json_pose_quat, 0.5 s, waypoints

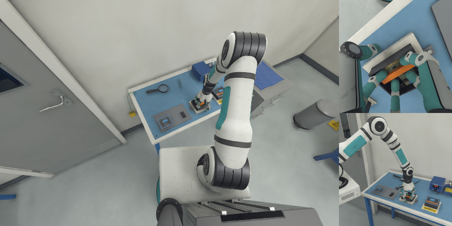R 555 -96 37, 0 0 -100, 91 41 0, 64, tips 0 -57 146, 27 -10 146, 18 25 147, -19 26 147, -26 -8 147. Camera 9 182 902, 49 -3 -87, -6 -100 0
{"arm": {"position": [0.555, -0.096, 0.037], "rotation": [0.002, -0.543, -0.840, -0.001], "gripper": 0.064, "thumb": [0.000, -0.057, 0.146], "index": [0.027, -0.010, 0.146], "middle": [0.018, 0.025, 0.147], "ring": [-0.019, 0.026, 0.147], "little": [-0.026, -0.008, 0.147]}}

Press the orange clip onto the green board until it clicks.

{"arm": {"position": [0.553, -0.096, 0.048], "rotation": [0.002, -0.543, -0.840, -0.002], "thumb": [0.000, -0.057, 0.147], "index": [0.027, -0.009, 0.146], "little": [-0.027, -0.009, 0.147]}}
